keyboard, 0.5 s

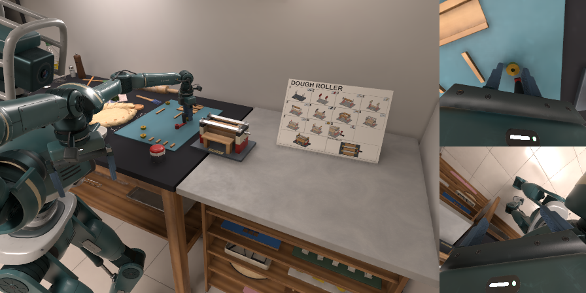R -323 440 545, 0 100 -1, -83 -1 -56, 110. L -164 641 1339, 0 100 0, 54 0 -84, 40. Base. Camera 1573, 0 52 85, 100 0 0

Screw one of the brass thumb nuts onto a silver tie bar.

L> f8
